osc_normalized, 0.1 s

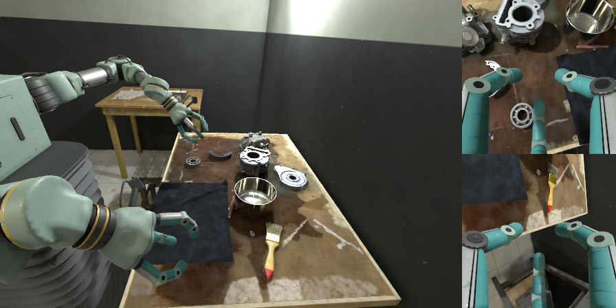R 533 -207 192, 63 31 -71, 70 -62 35, 50, tips 0 -33 146, 28 17 147, -29 16 146. L 543 312 180, 69 -17 -71, 13 -93 35, 49, tips 0 33 146, 28 -17 147, -28 -16 146. Camera 593 -472 556, 9 86 -51, 100 -7 5

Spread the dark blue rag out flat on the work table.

[0.000, 0.000, 0.000, 0.000, 0.000, 0.000, 0.30, 0.000, 0.000, 0.000, 0.000, 0.000, 0.000, 0.000, 0.000, 0.000, 0.012, -0.072, -0.076, 0.026, 0.087, 0.001, 0.62, 0.000, 0.000, 0.000, 0.000, 0.000, 0.000, 0.000, 0.000, 0.000]
